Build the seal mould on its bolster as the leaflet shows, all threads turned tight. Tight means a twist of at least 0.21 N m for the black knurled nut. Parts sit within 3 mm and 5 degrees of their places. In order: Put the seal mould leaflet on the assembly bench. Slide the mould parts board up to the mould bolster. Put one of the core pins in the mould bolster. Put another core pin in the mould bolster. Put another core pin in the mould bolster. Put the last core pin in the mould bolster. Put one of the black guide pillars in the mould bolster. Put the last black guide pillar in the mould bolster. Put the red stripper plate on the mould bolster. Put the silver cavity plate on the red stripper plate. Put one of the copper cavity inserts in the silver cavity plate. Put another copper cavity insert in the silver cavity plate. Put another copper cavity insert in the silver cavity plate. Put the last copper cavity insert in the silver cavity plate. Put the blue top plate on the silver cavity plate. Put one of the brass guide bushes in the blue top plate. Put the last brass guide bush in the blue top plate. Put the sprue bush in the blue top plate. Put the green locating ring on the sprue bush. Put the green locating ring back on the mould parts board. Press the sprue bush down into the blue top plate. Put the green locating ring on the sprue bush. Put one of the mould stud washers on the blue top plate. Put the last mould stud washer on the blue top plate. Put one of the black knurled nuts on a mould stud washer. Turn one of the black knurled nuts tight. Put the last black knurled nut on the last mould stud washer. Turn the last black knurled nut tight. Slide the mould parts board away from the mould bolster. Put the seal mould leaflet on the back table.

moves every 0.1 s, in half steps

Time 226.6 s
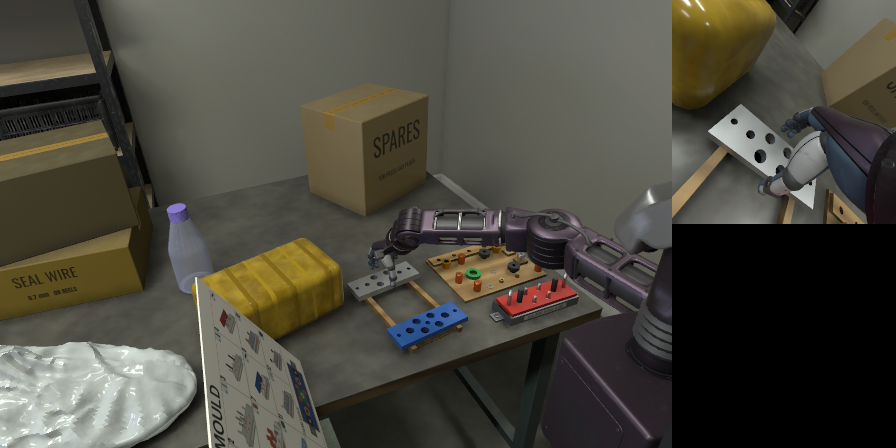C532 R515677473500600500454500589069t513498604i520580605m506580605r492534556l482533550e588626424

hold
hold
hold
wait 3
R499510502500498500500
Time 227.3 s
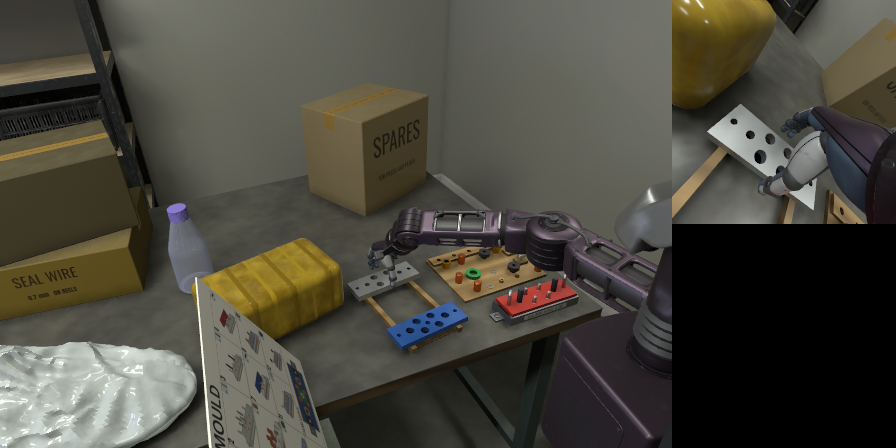C532 R515678473500600500454500589069t513498604i520580605m506580605r492534556l482533550e588627424

R501520504e500524500
R501522503
R502514501
R501506498e503516499
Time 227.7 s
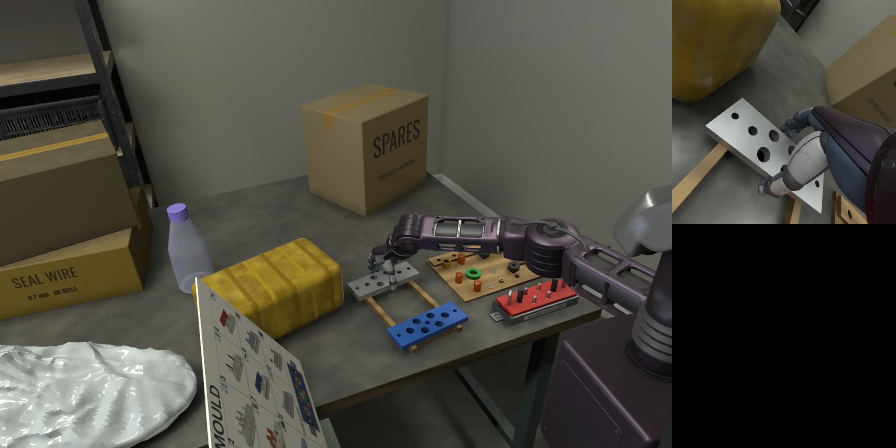C532 R515681474500600500454500589069t513498604i520580605m506580605r492534556l482533550e587630424

hold
R501502498
hold
hold
Rt500507500i500495500m500495500
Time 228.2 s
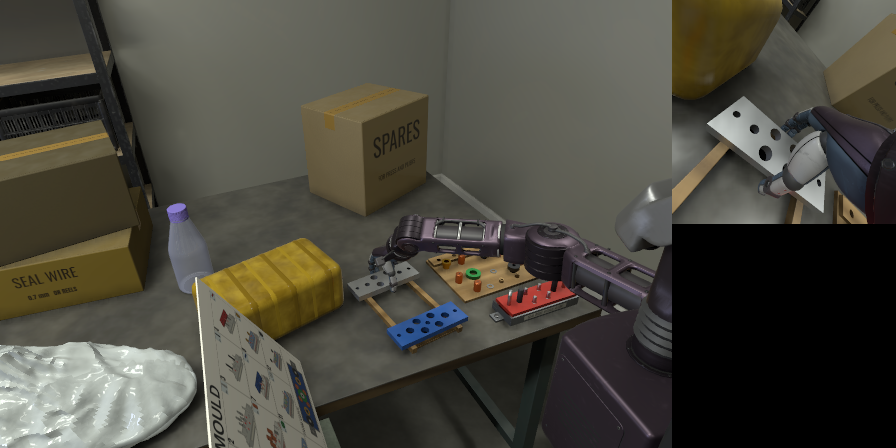C532 R516682474500600500454500589069t513498604i520580605m506580605r492534556l482533550e588632424

hold
Rt500507500i500495500m500495500
Rt500507500i500495500m500495500
Rt500501500i500495500m500495500
